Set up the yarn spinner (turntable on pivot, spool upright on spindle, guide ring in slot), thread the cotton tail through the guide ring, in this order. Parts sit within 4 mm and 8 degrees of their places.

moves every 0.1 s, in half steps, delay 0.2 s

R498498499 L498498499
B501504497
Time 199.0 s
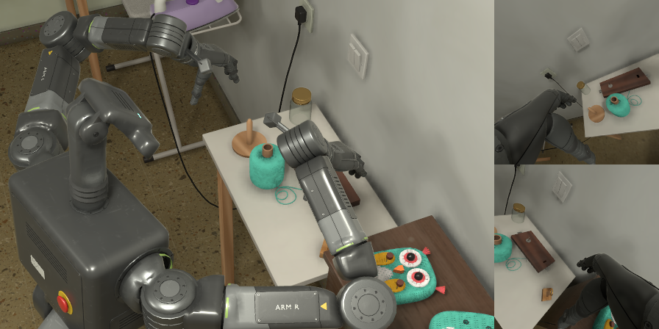C548 R539786493500600500576500564096t515488623i521606624m504606625r487607622l472604602e547770409 L479780556500600500424500435096t515512623i521394624m504394625r487393622l472396602e396760577

B504513490
B509525479
B514538469
B519548461
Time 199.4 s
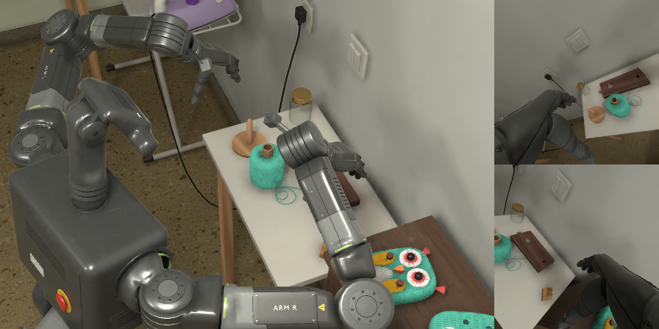C548 R539786493500600500578500562096t515488623i521606624m504606625r487607622l472604602e544770411 L481779558500600500422500437096t515512623i521394624m504394625r487393622l472396602e398760582

B521555456
B523559452
B523560450
B524559451
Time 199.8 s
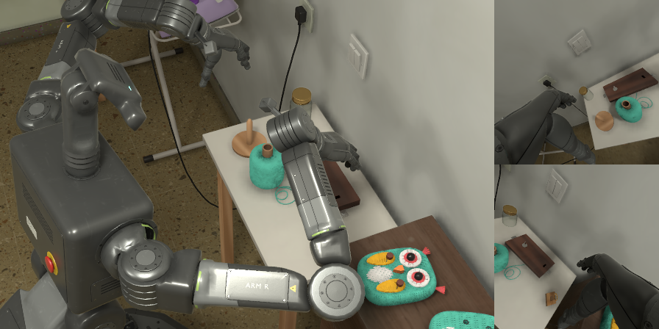C548 R537786502500600500585500552096t515488623i521606624m504606625r487607622l472604602e531770418 L487780574500600500415500447096t515512623i521394624m504394625r487393622l472396602e408760606

B521554455
B518547461
B514538469
B510527478
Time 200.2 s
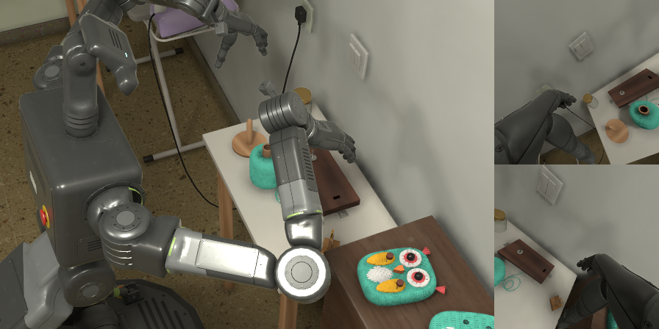C548 R536786509500600499592501540096t515488623i521606624m504606625r487607622l472604602e519770426 L496780588500600499409500459096t515512623i521394624m504394625r487393622l472396602e422760629

B505514489
hold
hold
hold
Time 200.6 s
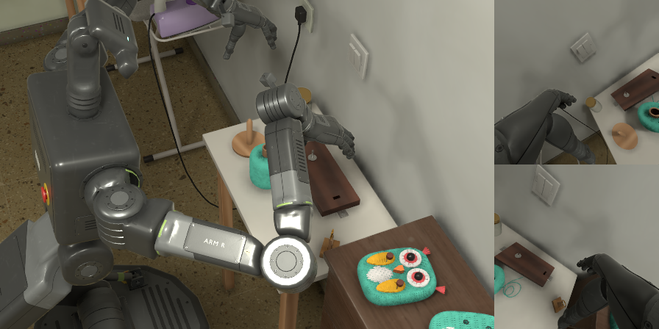C548 R536786511500600500593500536096t515488623i521606624m504606625r487607622l472604602e515770429 L500780591500600500407500463096t515512623i521394624m504394625r487393622l472396602e427760637

hold
hold
hold
hold
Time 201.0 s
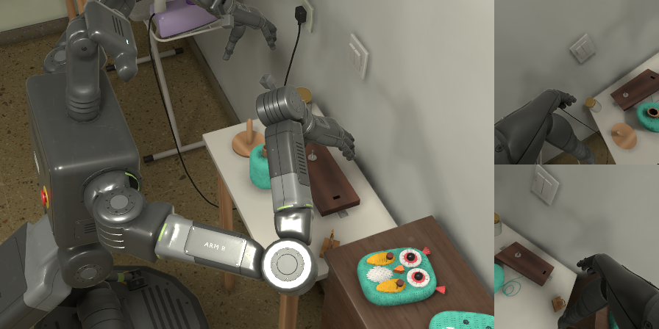C548 R536786511500600500593500536096t515488623i521606624m504606625r487607622l472604602e516770430 L499780591500600500407500463096t515512623i521394624m504394625r487393622l472396602e427760636

hold
hold
Ri499500500m500491500r500498500
Ri497500500m500470494r500475500l501490505
Ri495500500m501447474r501445484l504460505
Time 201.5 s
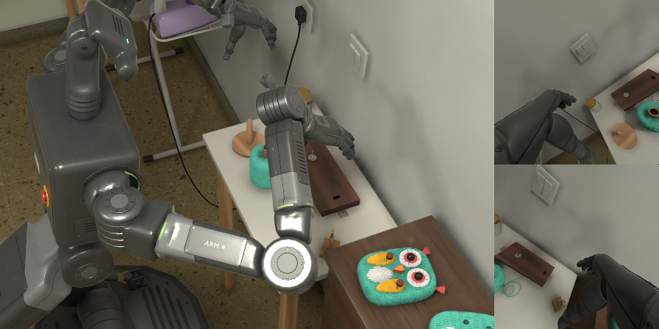C548 R536786511500600500593500536096t515488623i521606624m504606625r487607622l472604602e516770430 L499780591500600500407500463096t515512623i521394624m504394625r487393622l472396602e427760637

Ri495500500m502449453r502441459l507438483
Rm502470457r502462446l506448457
Rr501487462l503476456 L498498500
Rr501499484l500497473
